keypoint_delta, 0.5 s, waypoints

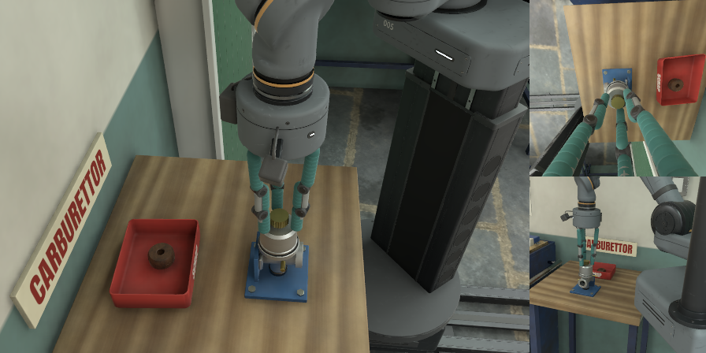R 18 492 449, 0 100 0, -81 0 -58, 34. Base. Camera 619, 0 68 73, 100 0 0

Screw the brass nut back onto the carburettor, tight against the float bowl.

R500500501447500522552500478 B500500500
